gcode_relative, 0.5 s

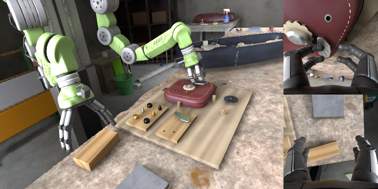R 480 -323 135, 31 -9 -94, -10 -99 7, 126, tips 18 -74 147, 18 74 147, -18 74 147, -18 -74 147. L 572 274 67, 36 9 -93, -28 96 -2, 31, tips 19 25 131, 18 -22 126, -18 -24 131, -18 25 131. Base. Camera 899 -543 472, -59 66 -47, 78 61 -12

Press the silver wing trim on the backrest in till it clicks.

T2 G91 G1 X-0.1 Y0.4 Z10.3 A0.0 B0.0 C0.0 S50.2
T2 M100 (thumb) 0.0 3.1 0.0
T2 M100 (index) 0.0 -11.5 4.3
T2 M100 (middle) 0.0 -4.7 0.1
T2 M100 (ring) 0.0 3.4 0.1
